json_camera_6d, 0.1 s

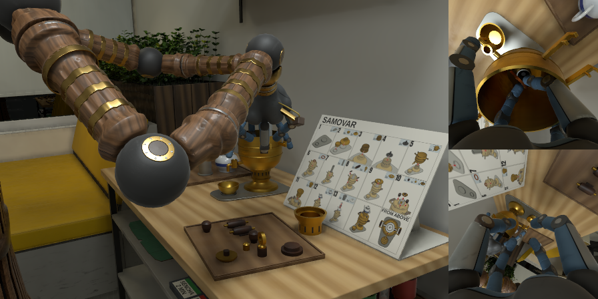R 105 -36 1117, 6 61 79, -100 2 6, 49, tips 0 -35 179, 35 0 179, 0 34 179, -34 0 179. L 122 1 1406, 4 98 20, -45 -16 88, 6, tips 0 13 179, 118 0 176, 0 -13 178, -120 0 176. Base. Camera 451, -4 -98 -22
{"right": {"position": [0.105, -0.036, 1.117], "rotation": [-0.018, 0.794, -0.607, -0.998, 0.023, 0.059], "gripper": 0.049, "thumb": [0.000, -0.035, 0.179], "index": [0.035, 0.000, 0.179], "middle": [0.000, 0.034, 0.179], "ring": [-0.034, 0.000, 0.179]}, "left": {"position": [0.122, 0.001, 1.406], "rotation": [-0.893, 0.123, -0.432, -0.448, -0.160, 0.880], "gripper": 0.006, "thumb": [0.000, 0.013, 0.179], "index": [0.118, 0.000, 0.176], "middle": [0.000, -0.013, 0.178], "ring": [-0.120, 0.000, 0.176]}, "base": [0.000, 0.000, 0.000]}

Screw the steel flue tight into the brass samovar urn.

{"right": {"position": [0.105, -0.036, 1.117], "rotation": [-0.018, 0.794, -0.607, -0.998, 0.023, 0.059], "gripper": 0.050, "thumb": [0.000, -0.035, 0.179], "index": [0.034, 0.000, 0.179], "middle": [0.000, 0.035, 0.179], "ring": [-0.035, 0.000, 0.179]}, "left": {"position": [0.122, 0.000, 1.407], "rotation": [-0.893, 0.126, -0.432, -0.449, -0.182, 0.875], "gripper": 0.006, "thumb": [0.000, 0.013, 0.179], "index": [0.118, 0.000, 0.176], "middle": [0.000, -0.013, 0.178], "ring": [-0.120, 0.000, 0.175]}, "base": [0.000, 0.000, 0.000]}
